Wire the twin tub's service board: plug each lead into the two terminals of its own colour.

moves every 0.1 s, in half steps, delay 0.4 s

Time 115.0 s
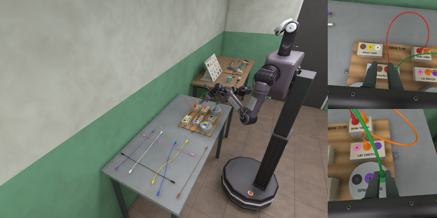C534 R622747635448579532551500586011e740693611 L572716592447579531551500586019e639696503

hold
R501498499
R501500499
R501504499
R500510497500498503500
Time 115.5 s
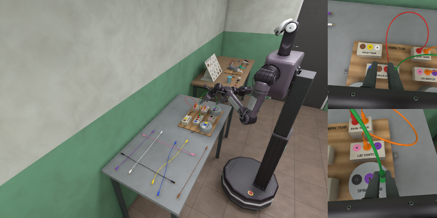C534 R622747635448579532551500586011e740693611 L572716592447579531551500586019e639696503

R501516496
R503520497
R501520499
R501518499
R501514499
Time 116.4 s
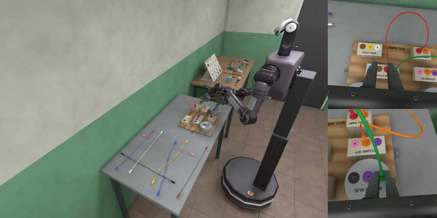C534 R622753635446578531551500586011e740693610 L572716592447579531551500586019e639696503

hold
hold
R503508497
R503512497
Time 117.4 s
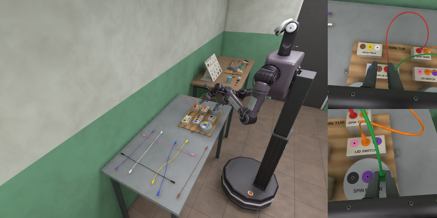C534 R622755635446578532551500586011e740693610 L572716592447579531551500586019e639696503

R503514497
R503508497497500497500
R501502499499500499500
R501496499
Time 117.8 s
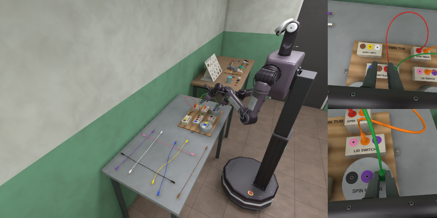C534 R622756635446578532551500586011e739693610 L572716592447579531551500586019e639696503

R501494499
hold
hold
R501494499501500501510
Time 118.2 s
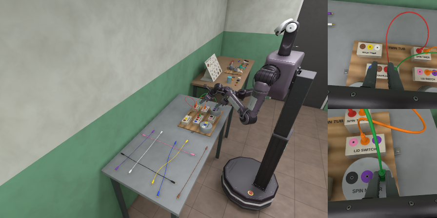C534 R622756635447578531551500586011e739693610 L572716592447579531551500586019e639696503

R501494499501500501508
hold
hold
hold
hold
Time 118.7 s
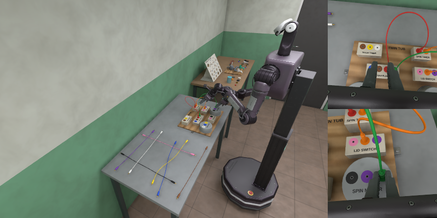C534 R622756635447579531551500586011e739693610 L572716592447579531551500586019e639696503

R506494494
R514480489
R524458485
R531434483
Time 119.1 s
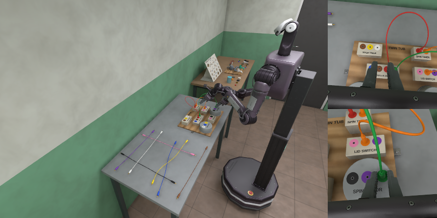C534 R622755635447578532551500586019e739693610 L572716592447579531551500586019e639696503

R529418483e532488513
R517408489
R507406496
R500408500
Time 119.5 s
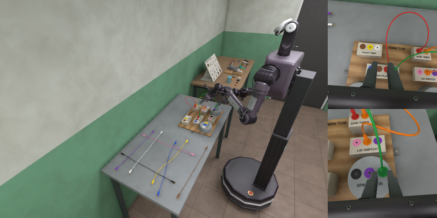C534 R625748632447579531551500586019e743692610 L572716592447579531551500586019e639696503

R498418507
R498432521
R501454538
R499478554
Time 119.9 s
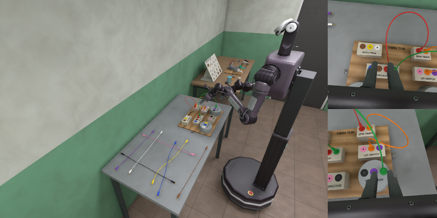C534 R628726631447579531551500586019e748691612 L572716592447579531551500586019e639696503

R501496555
R501500544
R502500528
hold
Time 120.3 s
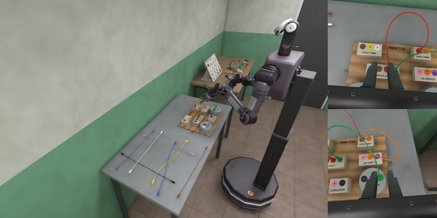C534 R628716639447579531551500586019e743694603 L572716592447579531551500586019e639696503

R501500501
hold
hold
B499501500
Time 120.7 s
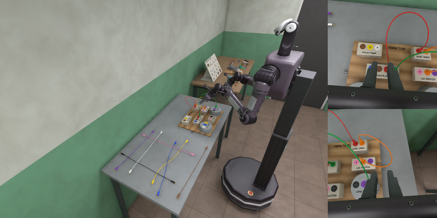C534 R628716646447579531551500586019e739695597 L572716592447579531551500586019e639696503

B498505501
B496512502
B494519503
B491526504
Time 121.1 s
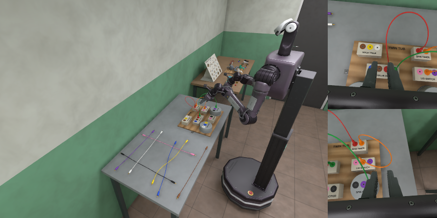C534 R628716646447578531551500586019e739695598 L572716592447579531551500586019e639696503

R497496491 B489532505
B487537506
B485541507
B484546507
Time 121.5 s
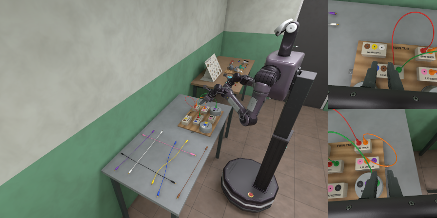C534 R624716638446579531550500586019e736695591 L569716584447579531550500587019e636696495

B482551508
B481555509
B479558509
B479561509
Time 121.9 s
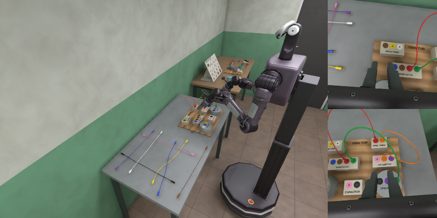C534 R616716622446578530549500587019e729695578 L561716566446579530549500587019e631696481

B478563510
B477564511
B477565511
B477565510
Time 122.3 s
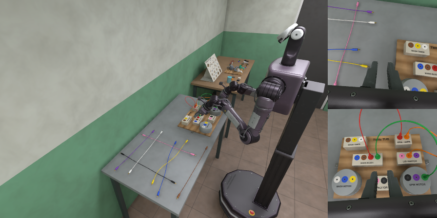C534 R602716591445579528546500589019e716695549 L549716534445579528546500589019e621696449

B477565510
B477564510
B478563510
B479560510
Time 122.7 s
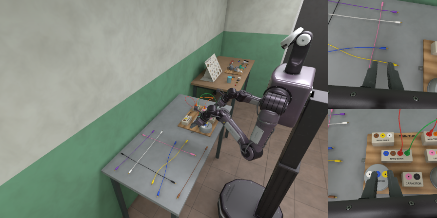C534 R590716564444578527543500590019e706695529 L539716505445579527543500590019e614696426

B480556509
B481553509
B483549508
B484545507
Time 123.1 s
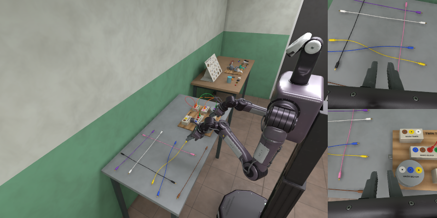C534 R576716529443578525540500591019e692695494 L527716469444579525540500592019e604696389

B486540506
B488535506
B490529505
B492522503
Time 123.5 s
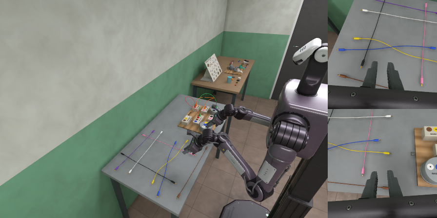C534 R568716507443579524538500592019e686695477 L520716446443579524538500592019e600696370

B495516502
B497510502
hold
hold
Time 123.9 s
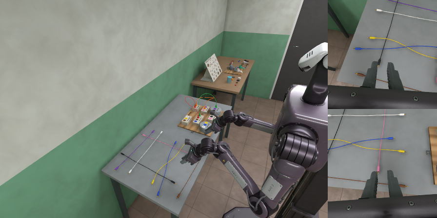C534 R562716490442579523537500593019e681695462 L516716428443579523537500593019e597696353

hold
hold
hold
hold
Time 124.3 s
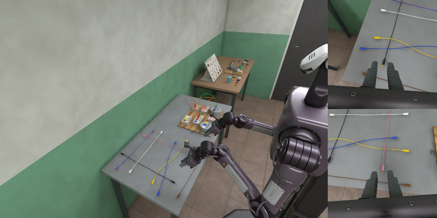C534 R561716486442579523536500593019e679695457 L515716424443579522536500593019e595696347

hold
hold
hold
R504502502500498497517 L502502499497502500517
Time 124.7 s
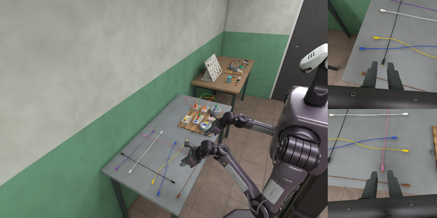C534 R561716487442578522536500593019e679695457 L515716425443579522536500593019e595696348

R505508504503494493500 L502506496494506499500
R506518505506490488500 L501514492487512499500
R509526509510486483500 L502524489482516498500
R513536515513480476500 L500532486475522496500
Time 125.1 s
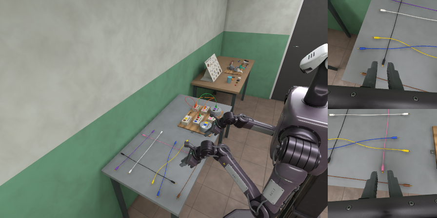C534 R562716487443579522536500593019e679696457 L515716425443579522537501593019e595696347

R517544520515474470500 L499540484468528496500
R517552525521468463500 L499548481461534496500
R517558525522464458500 L500554478457538494500
R518560526522462455500 L500554478453542492500
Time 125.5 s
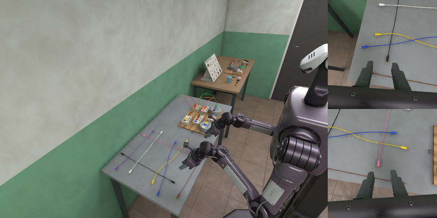C534 R563721489449583522527491596036e677696458 L515720423446582519546510588036e594695346

R520558525524460454500 L500554478448546492500
R520556525526460453500 L498554477448546492500
R517558525526462453500 L498554480448546492500
R517558525524462454500 L498554480448546492500
